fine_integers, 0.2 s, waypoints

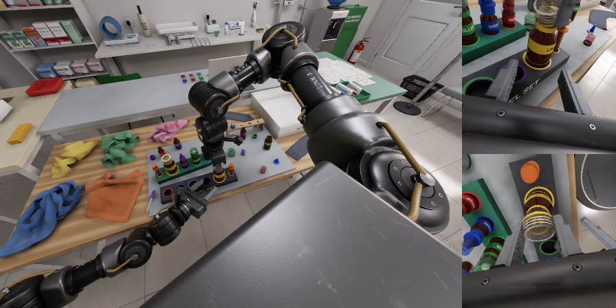R 431 -206 129, 1 -1 -100, -96 27 -1, 39. L 399 -136 77, 37 -88 -31, -92 -38 -1, 56. Base. Head -36 51. Camera 111 -44 635, 51 -37 -78, -59 -81 0
43114,-20591,12868,-18908,25072,-164,3949,39865,-13613,7700,17651,-11853,12842,5613,0,0,0,-6269,8899

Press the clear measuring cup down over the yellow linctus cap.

43042,-20523,12649,-18828,25176,-152,2976,39890,-13666,7670,17658,-11857,12834,5613,3,0,-3,-6262,8900
